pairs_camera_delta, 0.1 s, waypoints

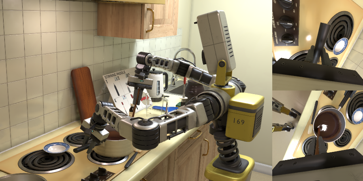R 1 56 1512, -18 98 11, -96 -15 -24, 9. L -209 244 1350, -40 82 41, -75 -55 36, 23. Base. Camera 673, 4 -97 -25

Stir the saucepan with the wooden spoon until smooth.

R: position x=+10 y=+5 z=-19 rotation rx=-2.5 ry=-0.3 rz=-1.3 grip=-9 | L: position x=+0 y=+0 z=+0 rotation rx=+0.7 ry=-1.0 rz=-0.2 grip=-6 | base forward=+0 left=+0 turn_left=+0.0
